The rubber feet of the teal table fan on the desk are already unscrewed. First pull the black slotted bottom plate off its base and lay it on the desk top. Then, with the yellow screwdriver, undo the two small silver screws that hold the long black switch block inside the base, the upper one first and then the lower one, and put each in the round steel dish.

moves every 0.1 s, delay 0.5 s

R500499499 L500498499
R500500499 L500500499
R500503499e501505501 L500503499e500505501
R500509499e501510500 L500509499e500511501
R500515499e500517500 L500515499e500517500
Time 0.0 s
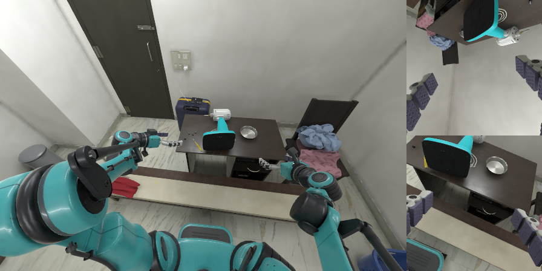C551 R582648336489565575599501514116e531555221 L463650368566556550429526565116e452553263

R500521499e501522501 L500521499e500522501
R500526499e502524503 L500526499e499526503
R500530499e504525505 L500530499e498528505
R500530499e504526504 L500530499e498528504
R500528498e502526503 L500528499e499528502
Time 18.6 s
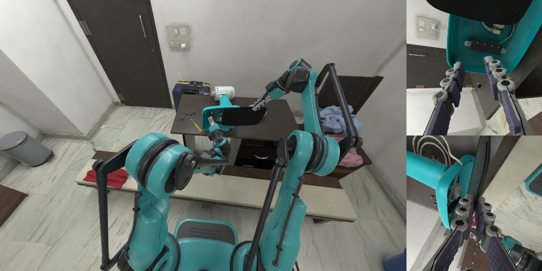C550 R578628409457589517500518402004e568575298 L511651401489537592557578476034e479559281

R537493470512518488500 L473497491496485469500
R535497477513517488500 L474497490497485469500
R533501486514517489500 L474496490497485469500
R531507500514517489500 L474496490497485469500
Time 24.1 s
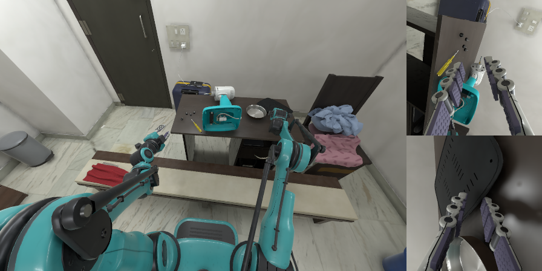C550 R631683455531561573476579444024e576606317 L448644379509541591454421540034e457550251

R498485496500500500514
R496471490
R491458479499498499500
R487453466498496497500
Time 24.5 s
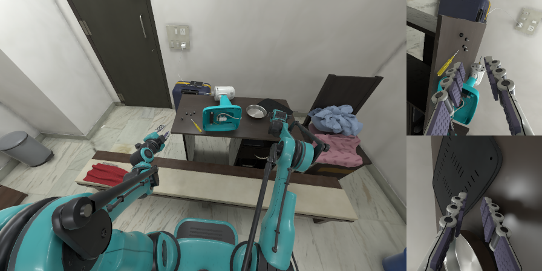C550 R630683453531561573476579443024e575603316 L448644379509541591454421540034e457550251

R482459453496493495500
R478469443495490493500
R475479438494487491500
R471484437494486490500
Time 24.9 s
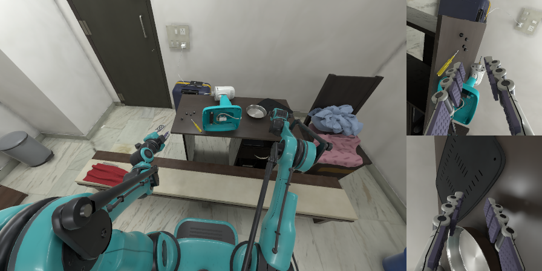C550 R629678451531562573476579443038e575600315 L448644379509541591454421540034e457550251

R464487440494485490500
R456488445493484490500
R447490453492483490500
R440491460492482490500
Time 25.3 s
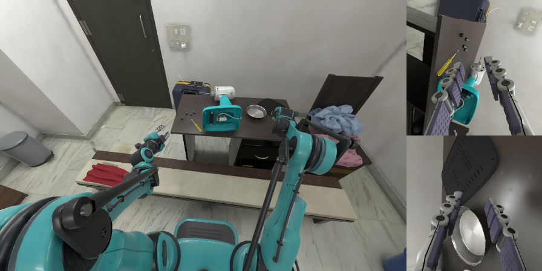C550 R623666436528563573486577438038e571583304 L448644379509541591454421540034e457550251

R436493468493482490500
R433494473493482490500
R431494479493483490500
R429495483493483490500
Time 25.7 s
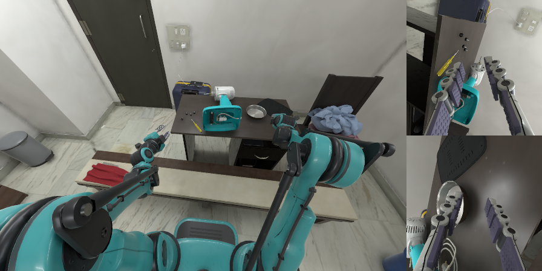C550 R609662415523565572508573432038e564566288 L448644379509541591454421540034e457550251

R428496486493483490500
R429496488493483491500
R429496490494484491500
R429496491495484490500
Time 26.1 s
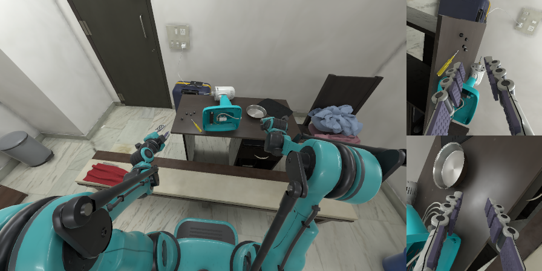C550 R591660406517568571528566430038e558560280 L448644380509541591454421540034e457550252

R428496491496485490500
R428496491497485490500
R428496491497485490500
R429497492498485490500
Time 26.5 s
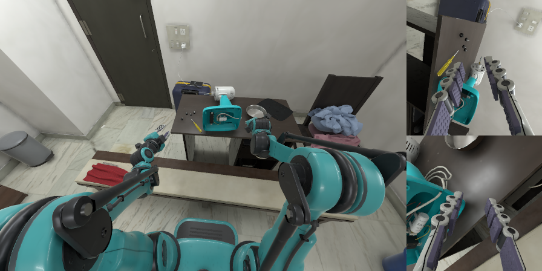C550 R564659401511572568550555433038e549556273 L448644380509541591454421540034e457550252

R429497493498484489500
R429497495499484489500
R429497499499484488500
R429498504499483488500
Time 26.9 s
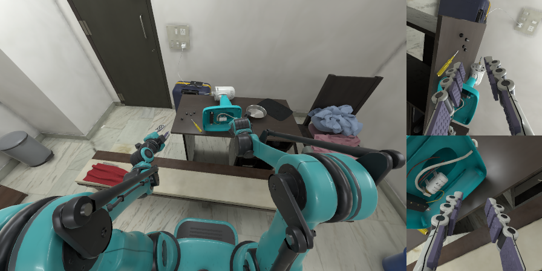C550 R541658399509574567567545441038e544555271 L448644380509541591454421540034e457550252

R430500511499482487500
R434502519499481487500
R442504532499481487500
R452506544498481487500
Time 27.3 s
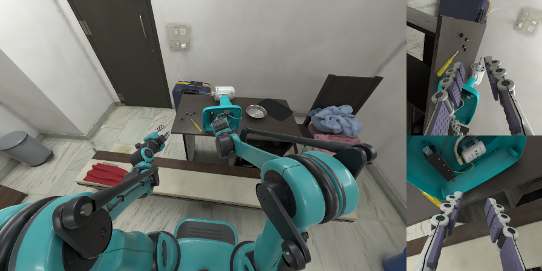C550 R520658397507574567580535452038e539556271 L448644380509541591454421540034e457550252

R465508555498481487500
R476511562498482488500
R485518562499484490500
R490526557500487492500
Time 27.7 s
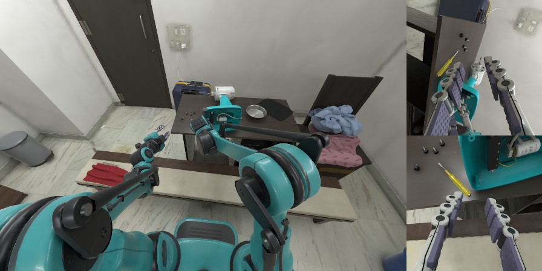C550 R495659403505574567594520471038e529561279 L448644380509541591454421540034e457550252

R495531542500491495500
R499531525
R501522511
hold
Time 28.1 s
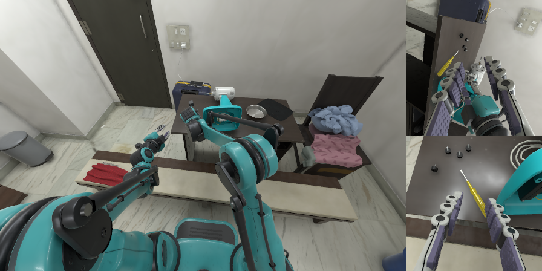C550 R485662419503575566599506489038e524568289 L449644379509541591454421540034e458550251

hold
hold
hold
hold
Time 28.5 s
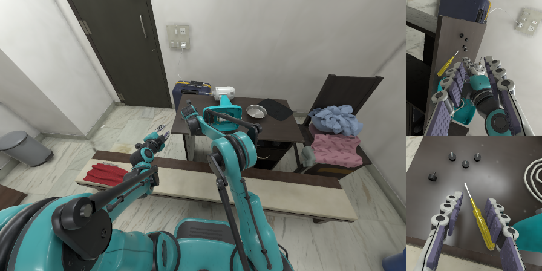C550 R483673433501576565600500498038e520582303 L449644379509541591454421540034e458550251

hold
R502498500
hold
R502498500
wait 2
R501502500
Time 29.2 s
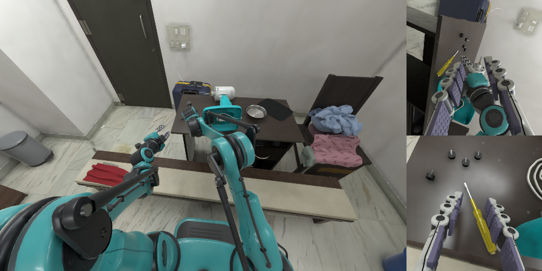C550 R483674433501576565600500499038e520583304 L449644379509541591454421540034e458550251

R501507502
R501513504
R501517506
R501518505
R501517504
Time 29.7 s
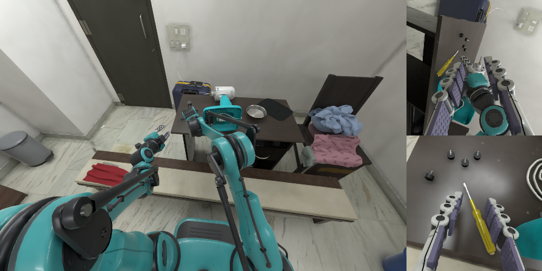C550 R483674433501576565600500499038e520583304 L449644379509541591454421540034e458550251

R500515502
R500512500
R500508499
R501503499
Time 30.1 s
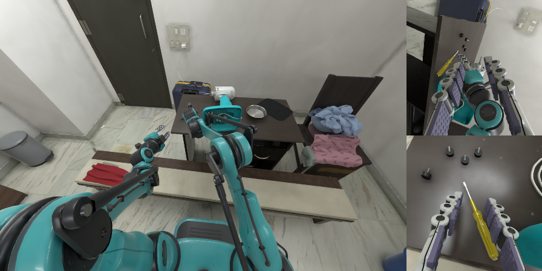C550 R483680435501576566600500499038e519587307 L449644379509541591454421540034e458550251

hold
hold
R501498499500500500462
hold
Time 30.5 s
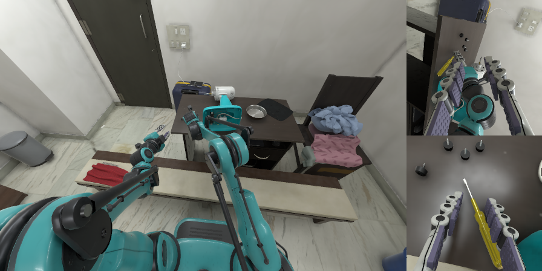C550 R483684436501576566600500499038e519589308 L449644379509541591454421540034e458550251

hold
hold
hold
hold
hold
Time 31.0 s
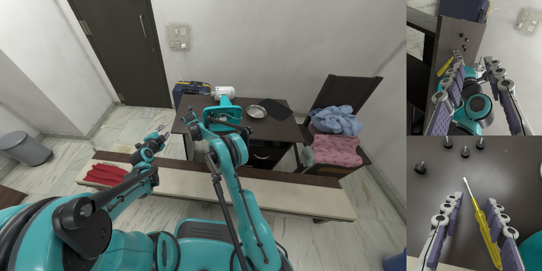C550 R483685436501576565600500499038e518590309 L449644379509541591454421540034e458550251

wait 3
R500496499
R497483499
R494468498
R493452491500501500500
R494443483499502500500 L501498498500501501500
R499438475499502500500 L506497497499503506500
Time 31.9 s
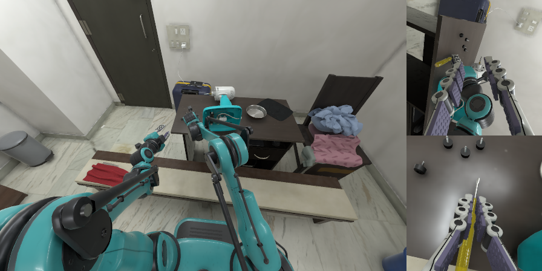C550 R483685436501576565600500499006e518590309 L449644379509541591454421540034e458550251

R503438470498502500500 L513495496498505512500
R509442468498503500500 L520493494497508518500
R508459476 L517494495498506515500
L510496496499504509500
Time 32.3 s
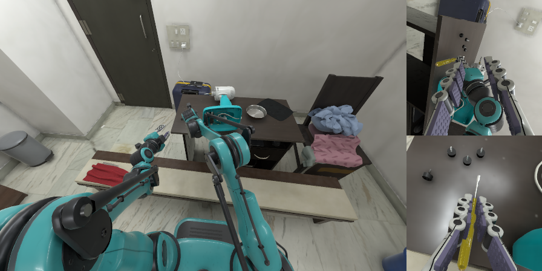C550 R481675435501576565600500498008e519583304 L449644379509541591454421540034e458550251

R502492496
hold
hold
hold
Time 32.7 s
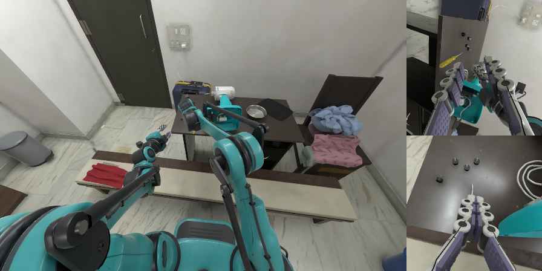C550 R482656425503577563600500495000e523572293 L453643378509544589468416544034e459550246

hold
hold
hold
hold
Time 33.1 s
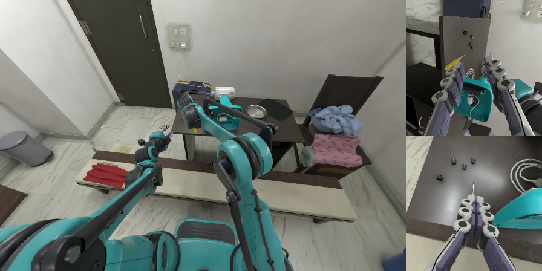C550 R483653424504578563600500494000e523571292 L454643378509545589473415546034e459550245

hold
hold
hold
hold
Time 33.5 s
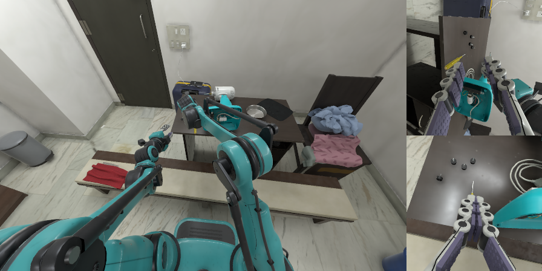C550 R483653424504578563600500494000e523571292 L454643378509545589473415546034e459550245

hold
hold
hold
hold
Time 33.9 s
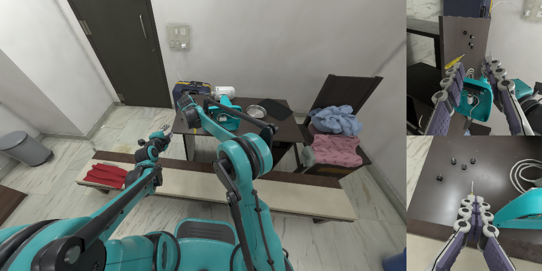C550 R483653424504578563600500494000e523571292 L454643378509545589473415546034e459550245

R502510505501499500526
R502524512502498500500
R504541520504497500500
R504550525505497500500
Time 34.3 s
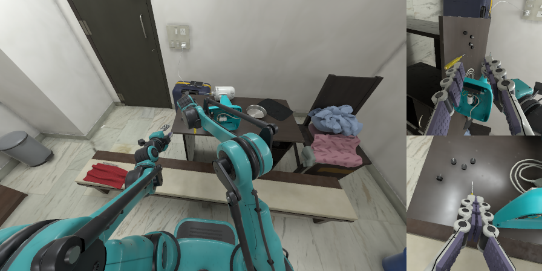C550 R483653424504578563600500494000e523571292 L454643378509545589473415546034e459550245

R504547524505497500500
R503538519504497500500
R503523511
hold
hold
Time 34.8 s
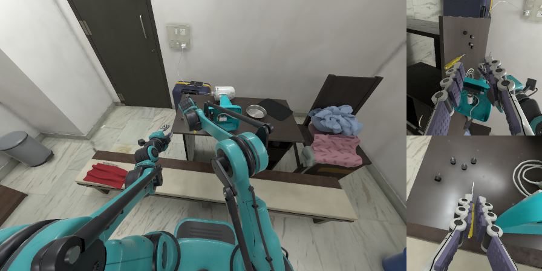C550 R483659427503576564600500496016e522574296 L454643378509545589473415546034e459550245

hold
hold
R500504501
R500511502500499500500
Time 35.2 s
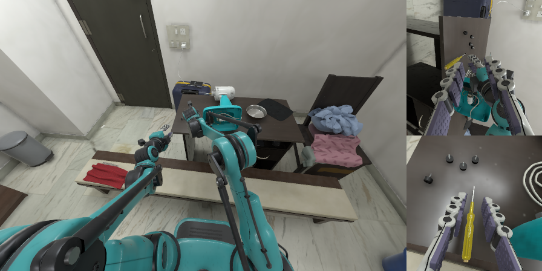C550 R484674434501573568600500499026e520583304 L454643378509545589473415546034e459550245

R500518504500498500500
R501522504
R501522503
R501519501
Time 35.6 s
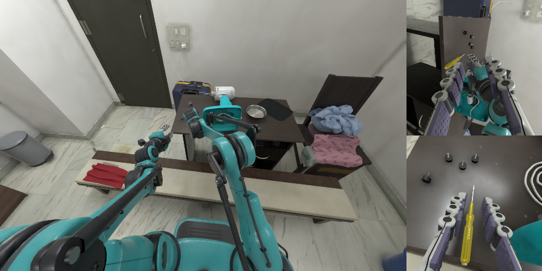C550 R484675435500573568600500500026e520583304 L454643378509545589473415546034e459550245

R501512500
hold
hold
hold
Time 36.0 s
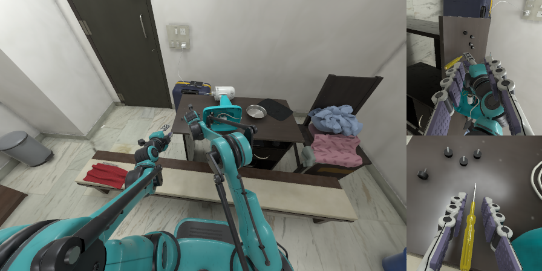C550 R484681436499573568600500501026e520586307 L454643378509545589473415546034e459550245

hold
R500498499500499501474
hold
R501498499500500500500
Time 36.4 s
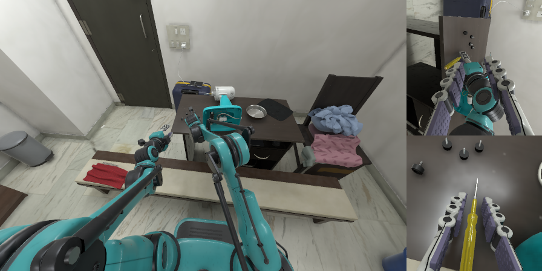C550 R484686436499573568600500501026e519589309 L454643378509545589473415546034e459550245

hold
hold
hold
hold
hold
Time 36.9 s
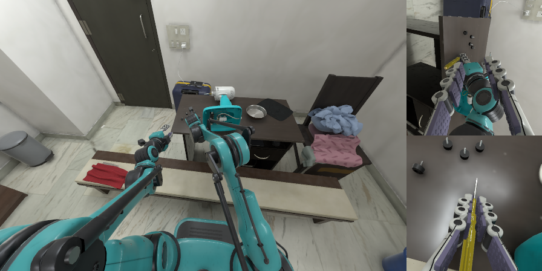C550 R484686437498573568600500502007e519589309 L454643378509545589473415546034e459550245

R497483499
R493468497
R492451491499501500500
R494443483
R498438476498502501500
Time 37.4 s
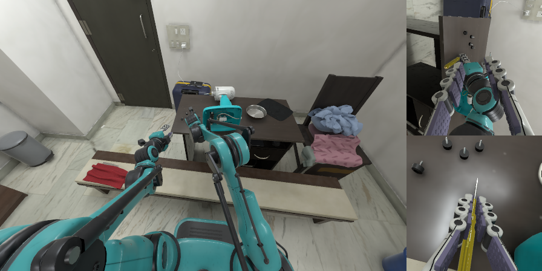C550 R484686436499573568600500502006e519589309 L454643378509545589473415546034e459550245

R503438470498503501500 L502498499500500501500
R508439467497504501500 L507497497499503506500
R512441465497504500500 L513495496499505513500
R519445463497504500500 L521493493499509520500
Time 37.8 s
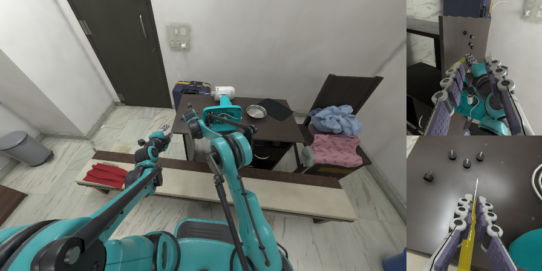C550 R482673434500574567600500501006e520583304 L454643378509545589473415546034e459550245

R525449461497504500500 L527491492499511526500
R534455459498505500500 L530491491500512529500
R540461459497505500500 L531490491500513530500
R545467459497505500500 L531490492502513530500
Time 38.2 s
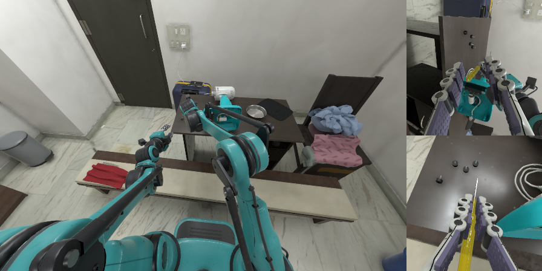C550 R483656426501576565600501498006e523573295 L455643378509546589477414546034e459550244

R547471460497504500500 L532490492503514531500
R543477466497503500500 L532490492504514531500
R534482473498503500500 L532490491505513531500
R521489483 L531490491506513530500
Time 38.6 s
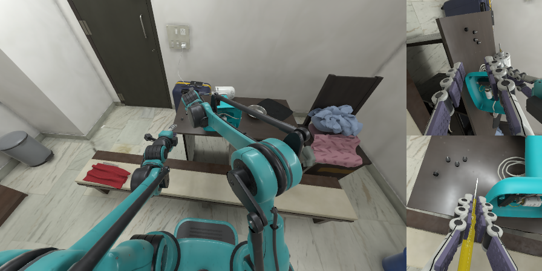C550 R492639413504578563600501493006e529562281 L463641376505549587508413548034e458551238

R510494491 L531490492507513530500
L531490492508514529500
L531490492509514529500
L532490492511514529500
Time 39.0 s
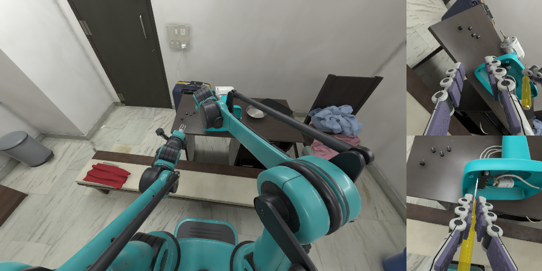C550 R506631401506580560599501489006e537555267 L473638373501547588545421542034e455551234

L532490492512513529500
L532489492513513528500
L532489492513513527500
L532489491514514527500
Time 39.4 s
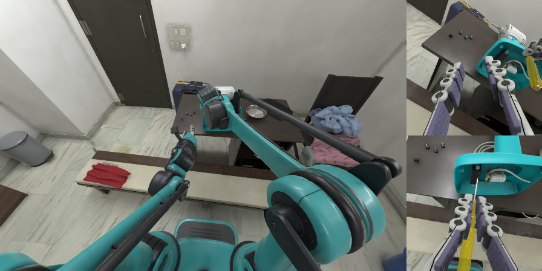C550 R510629398507580559599500487006e539553263 L485635371500539592578442525034e452551236

L531490491515514526500
L527491493514512522500
L521493494511509517500
L513495496507506510500
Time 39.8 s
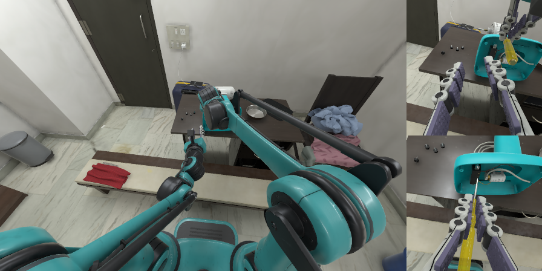C550 R510629398507580559599500487006e539553263 L494632369502528596593465508034e453551240

hold
hold
L501498499
hold
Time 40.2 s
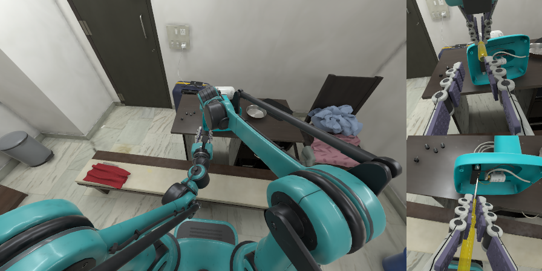C550 R510629398507580559599500487006e539553263 L504629366511513599599495490034e458550249

hold
hold
hold
L501499499
hold
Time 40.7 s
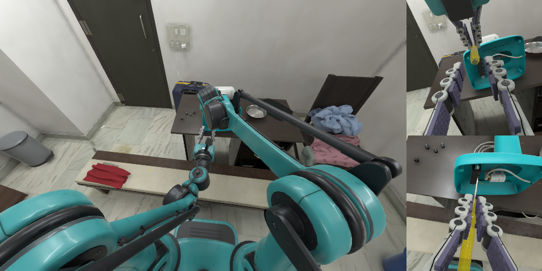C550 R510629398507580559599500487006e539553263 L506629366513511599599500487034e459550251

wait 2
L501499506502499500500
L502500515504499500500
L504501525504499500500
L504502533503499500500
L504502536
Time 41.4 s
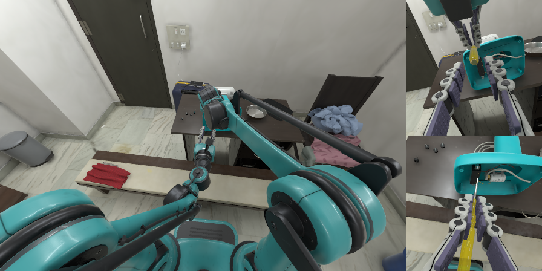C550 R510629398507580559599500487006e539553263 L506629366513511599599500487034e459550251

L505501537
L504501532
L503500525
L502499514
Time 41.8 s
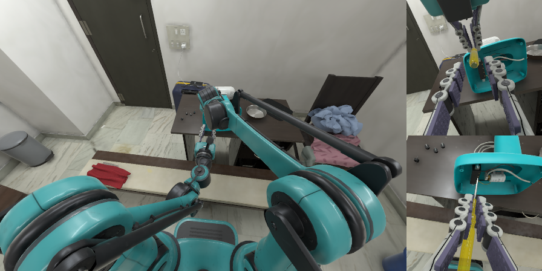C550 R510629398507580559599500487006e539553263 L507629370512508599599500488034e464551257

R500498499
hold
hold
L500499500500500500466
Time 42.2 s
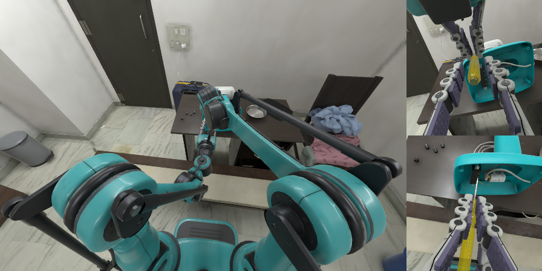C550 R510629398507580559599500487006e539553262 L508631383512506599599500488034e469553268

hold
hold
hold
hold
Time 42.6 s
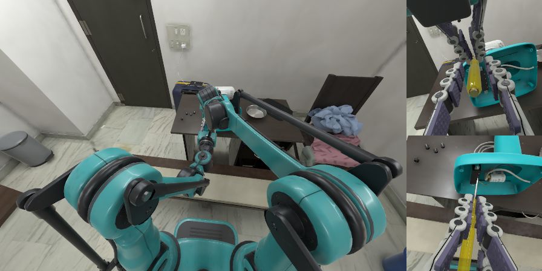C550 R510629398507580559599500487006e539553262 L508631386512506599599500488034e469553269

hold
hold
hold
R500498499500500500511
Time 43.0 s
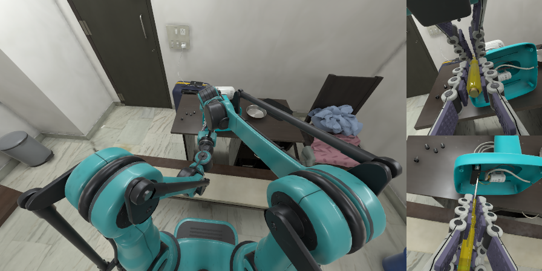C550 R510629398507580559599500487006e539553262 L508631386512506599599500488014e470553269

hold
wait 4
R500494498
R500486496
R504482504501500500500
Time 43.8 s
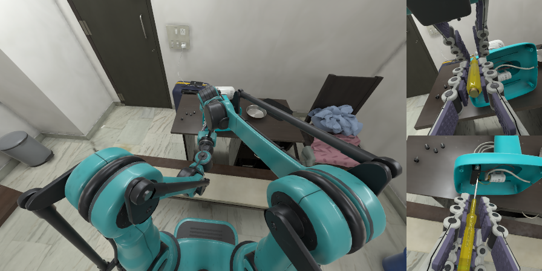C550 R510629398507580559599500487017e539553262 L508631386512507599599500488014e470553269

R511485519504500499500 L500498498
R519494537506500498500 L500499499501500503500
R524505551508500498500 L501500500501500510500
R527513558509499498500 L502502501502500519500
R528518559509500497500 L503503501503500527500
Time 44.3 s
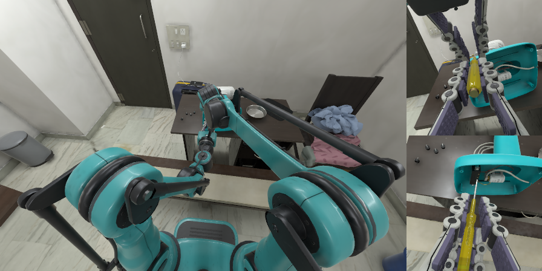C550 R510627398507580559599500487017e539553262 L508631386512506599599500488014e470553269

R524522551508500497500 L503505501503500532500
R517527538506500498500 L503505501503500534500
R509527523 L503505501503500535500
R504521510 L504505501503501535500
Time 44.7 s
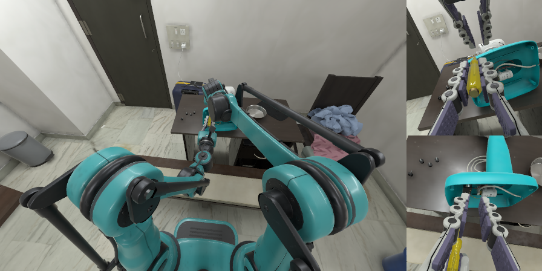C550 R517626413509575565599500487017e538556271 L509631386511507599599510488014e470554269

R501513503 L504505501503501536500
L503505501502501536500
L503505501502500536500
L503505502502500536500
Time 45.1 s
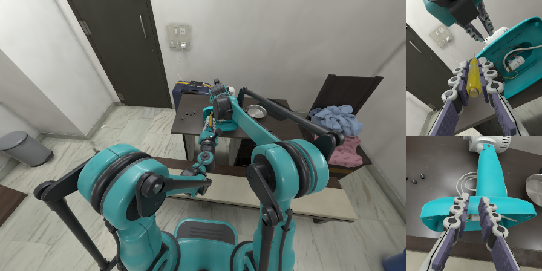C550 R523634426510571570599498488017e538560280 L509633387509507599590541489014e472554271

L504505502502501536500
L504505502501501536500
L503506502501501536500
L503506502501501536500
